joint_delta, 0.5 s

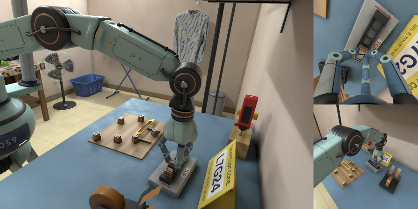R joints -9 61 43 -1 68 15, 663 109 70, 0 1 -100, 99 -11 0, 13, tips 0 -26 148, 7 5 147, -7 5 147. Torso joints 272. Base. Camera 769 -322 442, -35 85 -40, 91 41 5

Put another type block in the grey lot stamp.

R500510499500491500487t500510496i495493496m504493496 B500500500
